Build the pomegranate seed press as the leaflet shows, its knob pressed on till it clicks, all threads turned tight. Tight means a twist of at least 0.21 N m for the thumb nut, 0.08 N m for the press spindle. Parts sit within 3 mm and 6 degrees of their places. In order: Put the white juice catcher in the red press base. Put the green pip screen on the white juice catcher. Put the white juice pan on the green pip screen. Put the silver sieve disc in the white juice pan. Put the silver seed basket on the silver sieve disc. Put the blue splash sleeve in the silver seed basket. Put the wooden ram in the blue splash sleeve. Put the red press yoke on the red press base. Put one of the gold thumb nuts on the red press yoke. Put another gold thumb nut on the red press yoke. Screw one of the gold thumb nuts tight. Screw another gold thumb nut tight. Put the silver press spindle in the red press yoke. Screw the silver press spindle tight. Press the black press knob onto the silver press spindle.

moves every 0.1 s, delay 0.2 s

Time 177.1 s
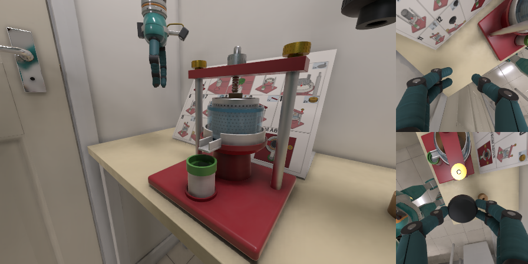C516 R541476289500600499582501558047t500468645i512532646m488532647e596420236 L474494354500600499513499401035t500527646i512474647m488474647e409449320 E534515

R465493536
R465496536
R466499534501500499500e453507523
R474505526e464507515
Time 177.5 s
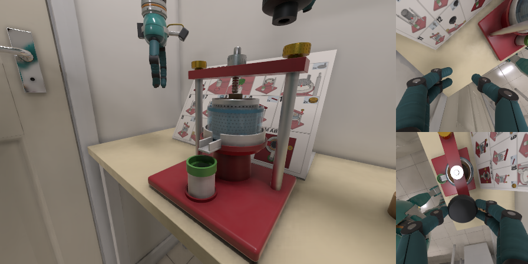C516 R526471305499600499582501558047t500468645i512532646m488532647e578420248 L474494354500600499513499401035t500527646i512474647m488474647e409449320 E534515

R485510516
R495509507
R499505502
hold
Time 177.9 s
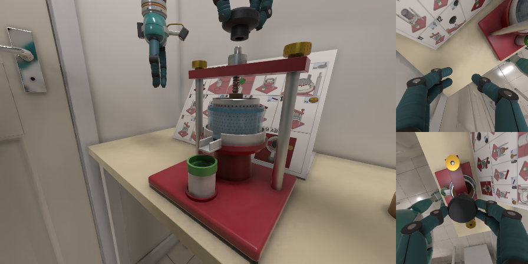C516 R516474314501600499582500558047t500468645i512532646m488532647e563424256 L474494354500600499513499401035t500527646i512474647m488474647e409449320 E534515

hold
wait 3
R500500501
R501501501501500500500
R501503501
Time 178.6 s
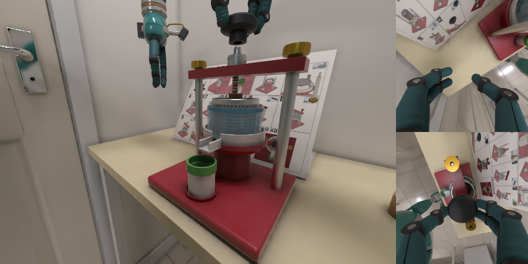C516 R516474315500600500582500558047t500468645i512532646m488532647e562424257 L474494354500600499513499401035t500527646i512474647m488474647e409449320 E534515

R501505500
R500506500
R500505500
R500505500
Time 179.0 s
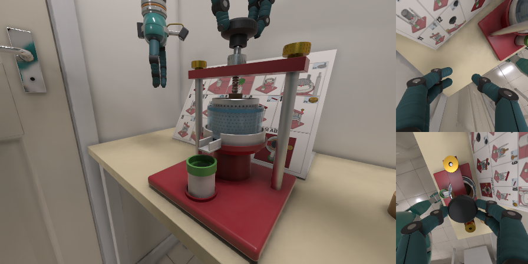C516 R516476315500600501582499558047t500468645i512532646m488532647e563425257 L474494354500600499513499401035t500527646i512474647m488474647e409449320 E534515

R500505500
R500506500
R500506500
R500505500
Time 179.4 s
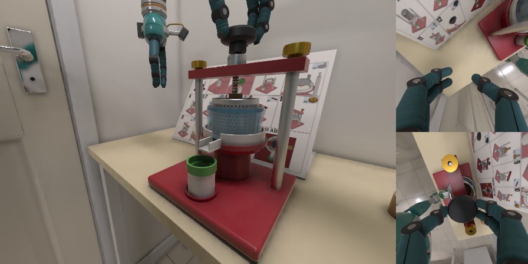C516 R516479315500600501582499558047t500468645i512532646m488532647e564426258 L474494354500600499513499401035t500527646i512474647m488474647e409449320 E534515

R500507500
R500509500
R500511500
hold
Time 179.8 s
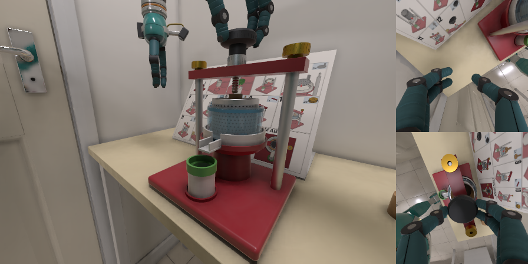C515 R516479315500600501582499558047t500468645i512532646m488532646e564426258 L474494354500600499513499401035t500527646i512474647m488474647e409449320 E534515

R500508500
R500504501
R500502501
R500500500
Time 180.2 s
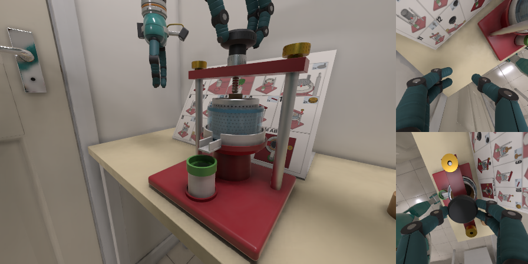C515 R516479315500600501582499558047t500468645i512532646m488532646e565426258 L474494354500600499513499401035t500527646i512474647m488474647e409449320 E534515

R500498500
R500497500
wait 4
R500498500t500519495i500486497m500485497
R500499500t500504499i500497499m500496499
R500498500t500499500i500501500m500501500
R501496500t500498500i500502500m500502500
R501485499t500497500i500503500m500503500
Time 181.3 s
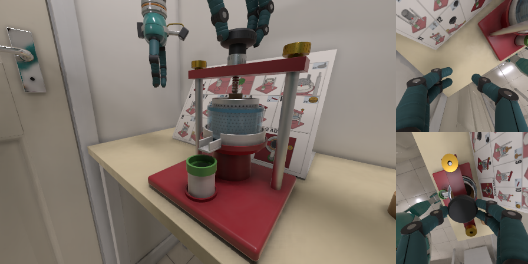C516 R516479315500600501582499558048t500467645i512532646m488532647e564426258 L474494354500600499513499401035t500527646i512474647m488474647e409449320 E534515

R505476496t500496500i500505500m500505500e499488493
R517479485t500496500m500505500e516485486
R529486474t500497500e535486479
R537493468499500501500e544490475
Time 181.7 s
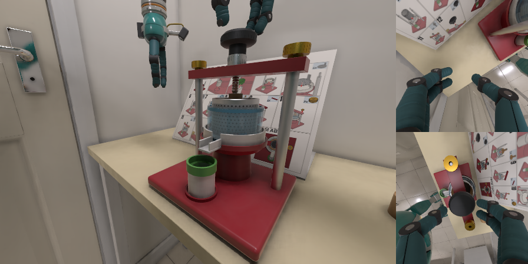C516 R517473314500600501582499558055t500463645i512536646m488536647e564423256 L474494354500600499513499401035t500527646i512474647m488474647e409449320 E534515

R539497466i500501500e545493472
R538500467e542496471
R535499469
R528500475
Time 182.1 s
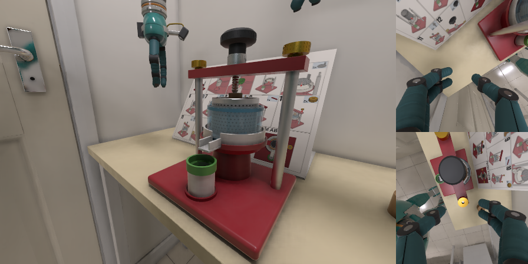C516 R534468300500600501582500558061t500461645i512538646m488539647e586418242 L474493354500600499513499401035t500527646i512474647m488474647e408449320 E534515

R519500483
R509500492
hold
R500500500
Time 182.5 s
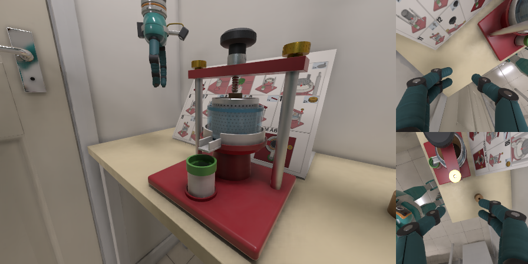C516 R545468291499600501582500558061t500460645i512539646m488539647e595418235 L474493354500600499513499401035t500527646i512474647m488474647e408449320 E534515

hold
hold
hold
R500500500
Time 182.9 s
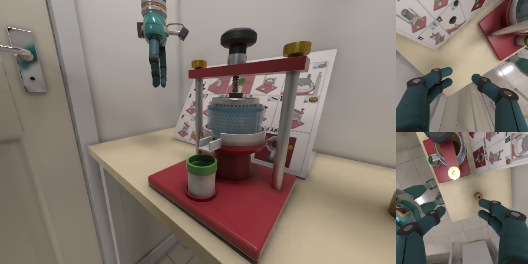C516 R545468290500600500582500558061t500460645i512539646m488539647e595418235 L474494354500600499513499401035t500527646i512474647m488474647e409449320 E534515

hold
hold
hold
hold
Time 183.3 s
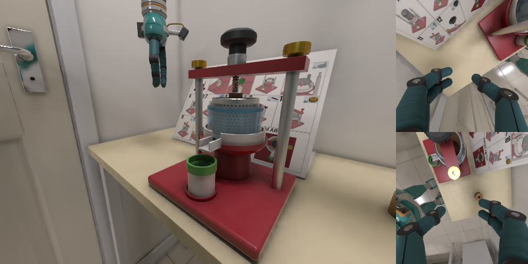C516 R545468290500600500582500558061t500460645i512539646m488539647e595418235 L474494354500600499513499401035t500527646i512474647m488474647e409449320 E534515

hold
hold
hold
hold
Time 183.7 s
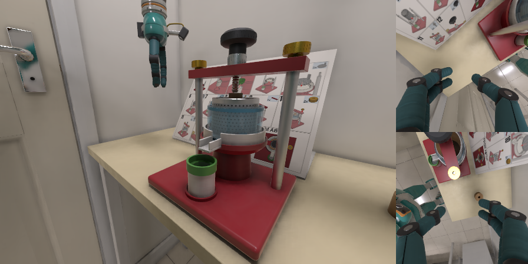C516 R545468290500600500582500558061t500460645i512539646m488539647e595418235 L474494354500600499513499401035t500527646i512474647m488474647e409449320 E534515

done
